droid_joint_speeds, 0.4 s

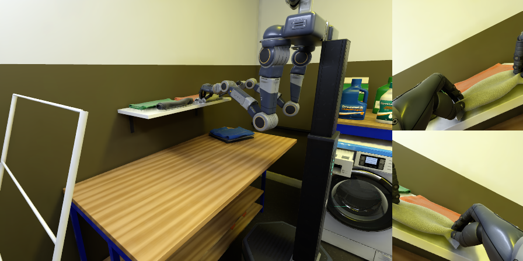R joints -12 9 1 107 -5 -39 16, 579 -95 1186, 63 23 -74, 77 -5 64, 0, tips 16 37 125, 21 52 126, 4 51 126, -12 47 122, -28 49 110. L joints -24 9 11 108 -8 -39 18, 574 84 1188, 64 -23 -74, -76 -6 -64, 3, tips 17 -34 124, 21 -52 126, 3 -53 127, -13 -48 122, -27 -49 110. Torso joints 790. Base. Camera -291 1158 1354, 64 -72 -28, -75 -66 -3

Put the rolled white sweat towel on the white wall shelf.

[0.01, 0.06, 0.00, -0.07, 0.02, 0.00, -0.02, 1.00, 0.000, 0.000, 0.000, 0.000, 0.000, 0.000, 0.000, 0.000, 0.000, 0.000, 0.000, 0.000, 0.000, 0.000, 0.000, 0.01, 0.05, 0.00, -0.06, 0.01, 0.01, -0.02, 0.99, 0.000, 0.000, 0.000, 0.000, 0.000, 0.000, 0.000, 0.000, 0.000, 0.000, 0.000, 0.000, 0.000, 0.000, 0.000, 0.000, 0.000, 0.000, 0.000]
